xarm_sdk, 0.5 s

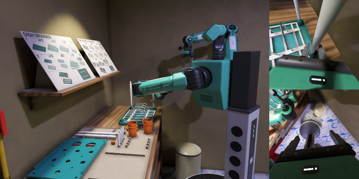R 399 -181 424, 0 0 -100, 0 -100 0, 110. L 648 -17 105, 76 10 -64, 13 -99 0, 31. Base. Camera -530 1232 546, 74 -64 -19, -66 -75 -4
right.set_servo_cartesian([398.9, -180.6, 424.4, 180.0, -0.1, 0.1])
right.set_gripper_position(850)
left.set_servo_cartesian([647.9, -17.3, 104.6, -179.6, -50.1, 7.2])
left.set_gripper_position(237)
base.move(0.0, 0.0, 0.0)

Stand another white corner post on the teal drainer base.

right.set_servo_cartesian([399.0, -180.7, 424.4, 179.9, -0.1, 0.1])
left.set_servo_cartesian([635.4, -18.4, 115.0, -179.6, -50.1, 7.2])
base.move(0.1, 0.0, 0.0)
